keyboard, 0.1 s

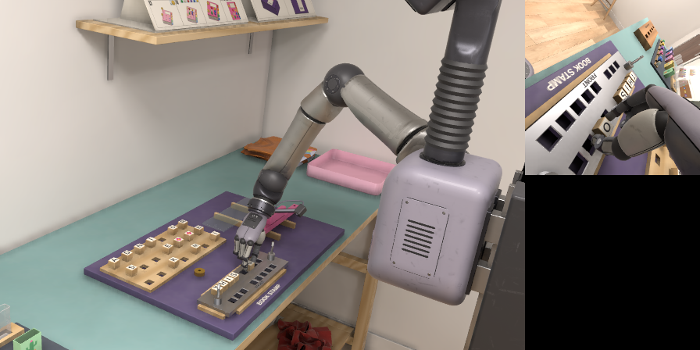R 43 677 1194, 0 100 0, -48 0 -88, 13, tips 12 22 104, 13 58 105, 5 36 62, -8 34 55. Base. Camera 726, 4 36 93, 99 -11 0

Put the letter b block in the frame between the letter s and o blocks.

> r7
